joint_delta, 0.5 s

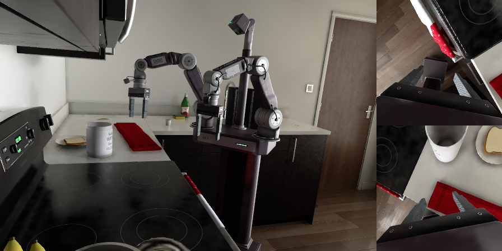R joints 43 19 88 9 71 -41, 370 -422 1098, 13 7 -99, -6 -99 -8, 79. L joints -32 19 95 2 67 28, 368 -14 1063, -2 -1 -100, -5 -100 2, 90. Torso joints 670. Camera 1478 472 1354, -86 -46 -20, -48 87 7

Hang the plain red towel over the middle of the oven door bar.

R742394886840134201487 L680638402550444148486
